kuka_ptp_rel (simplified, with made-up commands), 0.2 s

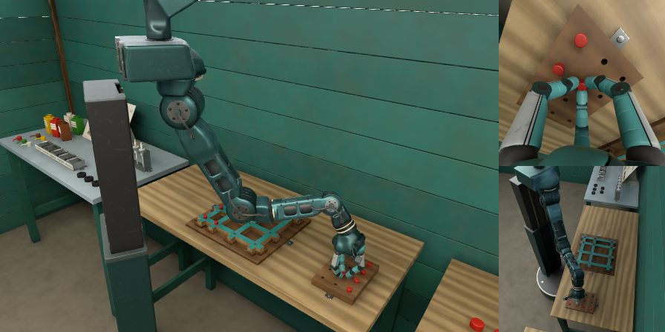R joints 26 23 79 -18 -66 -152, 508 -246 39, 0 0 -100, -62 79 0, 12, tips 0 -14 152, 12 7 152, -12 7 152. Torso joints 775. Base. Camera -144 -969 836, 36 83 -43, 92 -39 2

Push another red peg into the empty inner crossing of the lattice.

PTP_REL {A1 0.00, A2 -0.02, A3 0.05, A4 0.01, A5 -0.02, A6 -0.01}
GRIP(0.0)
SET_thumb({thumb_x 0.0, thumb_y 5.5, thumb_z -3.4})
SET_index({index_x -7.2, index_y -4.1, index_z -5.2})
SET_middle({middle_x 7.2, middle_y -4.1, middle_z -5.2})
